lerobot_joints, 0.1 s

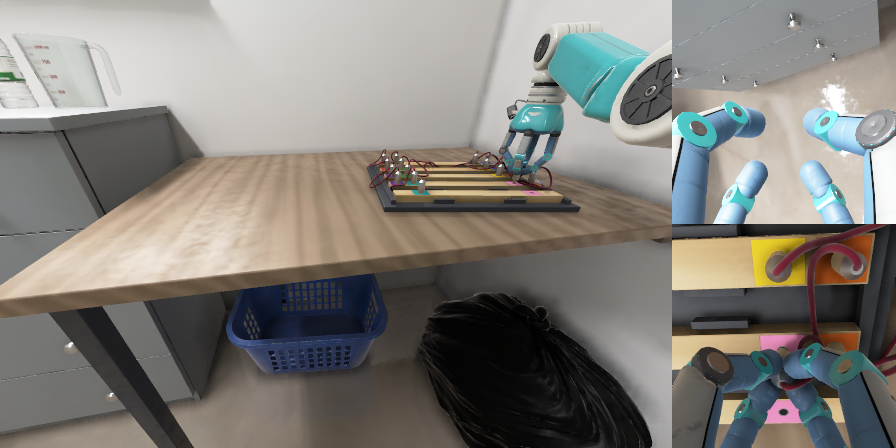R joints 60 32 32 46 -4 -110 123, 566 -536 61, 1 0 -100, -88 -48 0, 7, tips 0 -10 122, 9 0 122, 0 10 122, -12 0 122. L joints 127 101 -123 124 -107 65 -20, 461 458 213, 51 24 -83, 37 -93 -4, 35, tips 0 25 123, 24 0 123, 0 -24 123, -23 0 123. Torso joints 367. Base. Head -14 29. Camera 166 -22 204, 85 -22 -48, -25 -97 0
{"right_j1.pos": 60.3, "right_j2.pos": 31.6, "right_j3.pos": 31.7, "right_j4.pos": 45.7, "right_j5.pos": -3.9, "right_j6.pos": -109.8, "right_j7.pos": 123.2, "right_grip.pos": 6, "right_thumb_x.pos": 0.0, "right_thumb_y.pos": -10.4, "right_thumb_z.pos": 121.9, "right_index_x.pos": 9.2, "right_index_y.pos": 0.0, "right_index_z.pos": 121.6, "right_middle_x.pos": 0.0, "right_middle_y.pos": 10.0, "right_middle_z.pos": 121.8, "right_ring_x.pos": -11.5, "right_ring_y.pos": 0.0, "right_ring_z.pos": 121.8, "left_j1.pos": 127.0, "left_j2.pos": 101.1, "left_j3.pos": -122.9, "left_j4.pos": 123.7, "left_j5.pos": -106.9, "left_j6.pos": 65.0, "left_j7.pos": -19.6, "left_grip.pos": 28, "left_thumb_x.pos": 0.0, "left_thumb_y.pos": 24.5, "left_thumb_z.pos": 123.5, "left_index_x.pos": 23.8, "left_index_y.pos": 0.0, "left_index_z.pos": 123.3, "left_middle_x.pos": 0.0, "left_middle_y.pos": -23.7, "left_middle_z.pos": 123.2, "left_ring_x.pos": -23.5, "left_ring_y.pos": 0.0, "left_ring_z.pos": 123.2, "t1.pos": 366.7, "forward.pos": 0.0, "left.pos": 0.0, "turn_left.pos": 0.0, "pan.pos": -14.4, "tilt.pos": 28.5}

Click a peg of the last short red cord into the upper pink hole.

{"right_j1.pos": 60.1, "right_j2.pos": 31.6, "right_j3.pos": 31.7, "right_j4.pos": 45.6, "right_j5.pos": -3.8, "right_j6.pos": -109.6, "right_j7.pos": 123.0, "right_grip.pos": 0, "right_thumb_x.pos": 0.0, "right_thumb_y.pos": 2.4, "right_thumb_z.pos": 114.5, "right_index_x.pos": -9.2, "right_index_y.pos": 0.0, "right_index_z.pos": 110.2, "right_middle_x.pos": 0.0, "right_middle_y.pos": -8.4, "right_middle_z.pos": 110.3, "right_ring_x.pos": 7.4, "right_ring_y.pos": 0.0, "right_ring_z.pos": 110.3, "left_j1.pos": 127.0, "left_j2.pos": 101.0, "left_j3.pos": -122.9, "left_j4.pos": 123.7, "left_j5.pos": -106.9, "left_j6.pos": 65.0, "left_j7.pos": -19.6, "left_grip.pos": 28, "left_thumb_x.pos": 0.0, "left_thumb_y.pos": 24.7, "left_thumb_z.pos": 123.3, "left_index_x.pos": 24.5, "left_index_y.pos": 0.0, "left_index_z.pos": 123.5, "left_middle_x.pos": 0.0, "left_middle_y.pos": -23.9, "left_middle_z.pos": 123.4, "left_ring_x.pos": -24.1, "left_ring_y.pos": 0.0, "left_ring_z.pos": 123.6, "t1.pos": 366.5, "forward.pos": 0.0, "left.pos": 0.0, "turn_left.pos": 0.0, "pan.pos": -14.4, "tilt.pos": 28.5}
